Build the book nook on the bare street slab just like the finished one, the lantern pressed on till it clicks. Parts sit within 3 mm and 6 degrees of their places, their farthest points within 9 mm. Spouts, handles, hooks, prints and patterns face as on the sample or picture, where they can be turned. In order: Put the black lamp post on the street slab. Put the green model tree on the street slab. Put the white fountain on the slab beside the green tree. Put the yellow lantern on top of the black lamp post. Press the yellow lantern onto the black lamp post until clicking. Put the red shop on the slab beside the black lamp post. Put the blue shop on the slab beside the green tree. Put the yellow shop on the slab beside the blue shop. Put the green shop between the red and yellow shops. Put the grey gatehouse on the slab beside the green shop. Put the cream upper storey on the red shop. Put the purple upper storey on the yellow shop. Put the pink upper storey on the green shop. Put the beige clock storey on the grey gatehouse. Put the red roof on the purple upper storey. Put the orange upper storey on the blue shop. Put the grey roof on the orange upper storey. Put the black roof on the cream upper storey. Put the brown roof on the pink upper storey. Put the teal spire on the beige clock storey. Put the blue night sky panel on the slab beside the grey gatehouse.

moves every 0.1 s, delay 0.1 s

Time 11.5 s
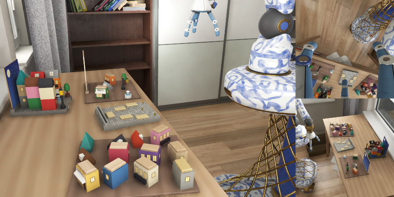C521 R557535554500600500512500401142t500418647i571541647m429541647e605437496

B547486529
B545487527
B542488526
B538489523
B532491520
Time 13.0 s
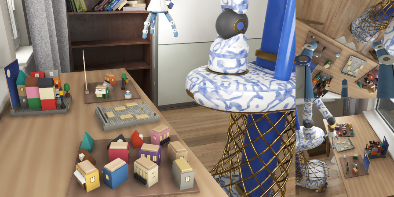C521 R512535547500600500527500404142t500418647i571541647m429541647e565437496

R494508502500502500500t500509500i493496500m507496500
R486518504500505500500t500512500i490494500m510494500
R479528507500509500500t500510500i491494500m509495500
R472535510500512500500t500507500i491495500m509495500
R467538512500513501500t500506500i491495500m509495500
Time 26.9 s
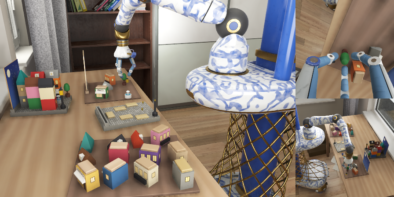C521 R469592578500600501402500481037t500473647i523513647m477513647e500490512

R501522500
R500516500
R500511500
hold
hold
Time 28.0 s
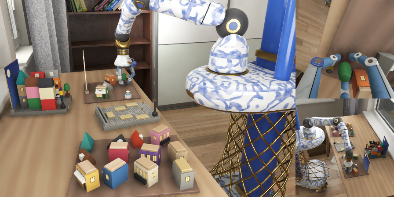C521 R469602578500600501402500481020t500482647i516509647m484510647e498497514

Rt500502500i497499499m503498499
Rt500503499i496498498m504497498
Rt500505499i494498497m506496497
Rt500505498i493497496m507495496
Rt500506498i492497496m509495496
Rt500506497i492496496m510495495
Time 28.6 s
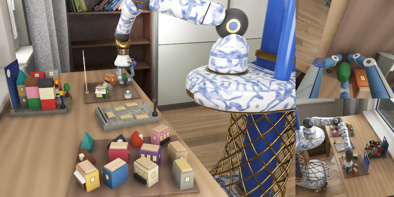C521 R469602578500600501402500481016t500484647i514508647m485508647e498497514

hold
hold
R500494500
R501488498
R504480491
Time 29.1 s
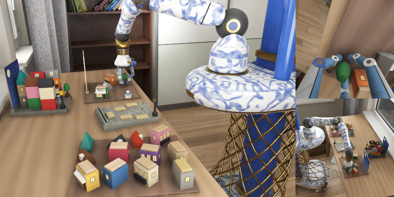C521 R469601578500600501402500481016t500484647i514508646m486508647e498496514

R506475482500499500500
R511482469500498500500e504475473
R516492458500497500500e505476467
R518498451500496499500e508475465
R520499447499496499500e510476466
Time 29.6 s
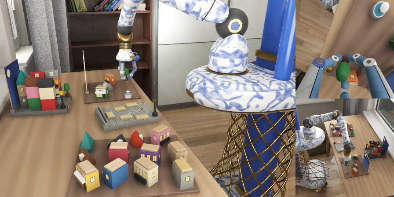C521 R473592568499600501402499479016t500484647i514508646m486508647e501484502

R520500445499496499500e513476466
R520500446500496499500e515478468
R520500446499496499500e517479468
R520500446499496499500e518481470
R520500447499496499500e519482471
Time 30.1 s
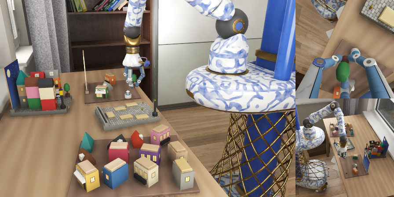C521 R484592536499600501404499471016t500484647i514508646m486508647e509470484

R519500449500496499500e520484473
R518500454500496499500e519487477
R514501462499497500500e515491482
R508503477e507496490
R504505489
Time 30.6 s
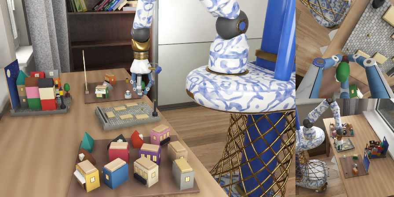C521 R494592510499600501407500464016t500484647i514508646m486508647e519462470

R502504496
hold
R500500500
hold
R499500500500499499500
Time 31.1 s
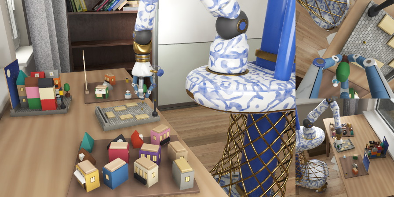C521 R495594507499600500407500464016t500484647i514508646m486508647e519462469

R498502501502499495500
R498505501503500491500
R499507501503501491500
R499507502503500494500
R500505501
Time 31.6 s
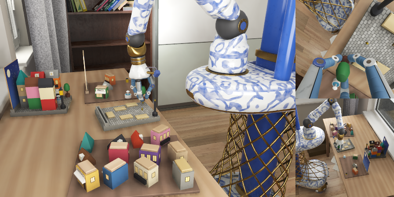C521 R495596507511599504407511464016t500484647i514508646m486508647e516469463

R500504500500500500500
R500504500
R500504500
hold
hold
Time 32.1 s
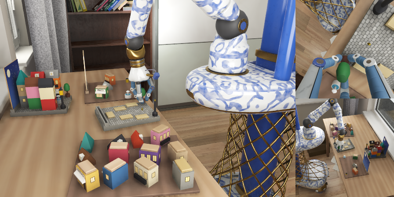C521 R495598508512599504408512464015t500484647i514508646m486508646e514471463

R500501500
hold
Rt500489500i509505500m491505500
Rt500488497i508505498m492505498
Rt500489496i508505498m492505498
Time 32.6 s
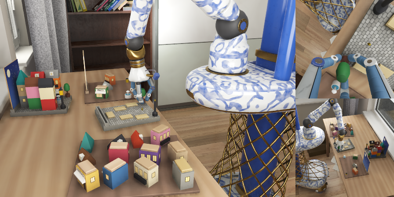C521 R495598508512599504408512464018t500483647i515509646m485508646e514471463

Rt500487499i512507500m489507500
Rt500493502i508504502m492505502
Rt500497503m495503502
Rt500501502i501500501
hold
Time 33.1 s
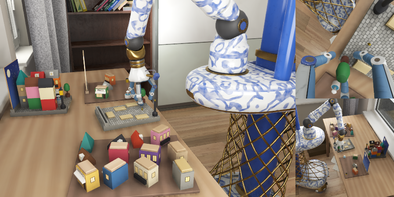C521 R495598508512599504408512464049t500467646i528516646m472516646e514471463

Rt500501500
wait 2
R501496500499500504500
R502492500497500507500
R502491500497500508500
R501494500498500506500
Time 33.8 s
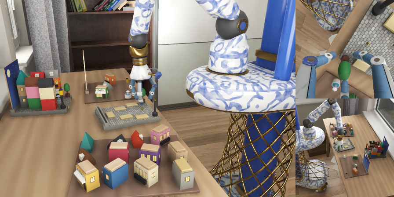C521 R495596507505600502407505464048t500468647i528516646m472516647e516467466

R500496500499500504500
hold
R500500500
hold
Rt500510500i492496500m509495500
Rt500514502i491495502m508495502
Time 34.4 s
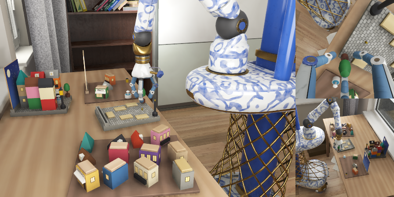C521 R495595507500600501407500464048t500468647i528516646m472516647e518463471

Rt500515501i491495502m508495502
Rt500512499i490494500m510494500
Ri489494498m511494498
hold
hold
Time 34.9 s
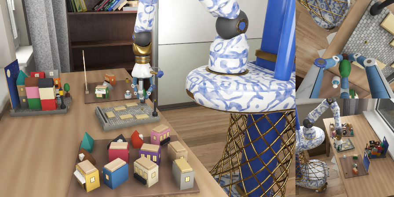C521 R495595507500600501407500464015t500487647i514508648m485508648e518463471

Rt500502500
Rt500503500m502499500
Rt500503500m503498499
Rt500503499i499499500m504497499
Rm505497499
Rt500502498i498498500m505496498
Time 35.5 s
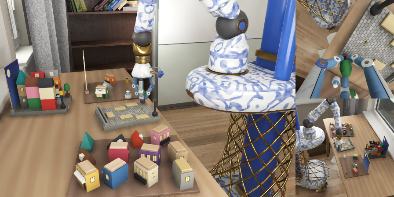C521 R495595508500600501407500464008t500489647i511506647m489507647e518463471

Rm506495497
R500503500t500501498i497498499m506495496
R501505500
R501505500t500499501i499501499m500500499
R501505500
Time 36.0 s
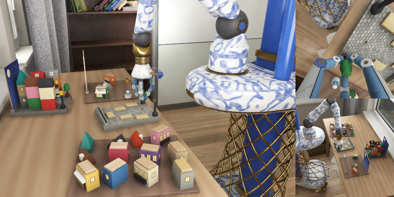C521 R495596507499600501407500464007t500488646i511505647m490505647e517463471

R501505500t500500502i498502498m501501498
R500505500i498503499m502501499
Rt500502501m503501500
Rt500502500i497503501m504500501
R499502500
R499501499
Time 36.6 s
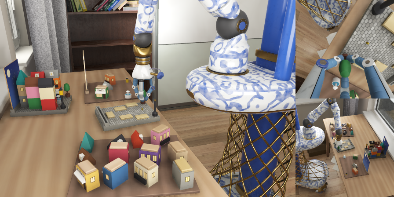C521 R495597508499600501407500464008t500489648i511507646m489507646e517464472

hold
Rt500500498i501497500m501499499
Rt500500497i502494500
Rt500501495i503492499m501499498
R501501500t500490498i510502500m491505500
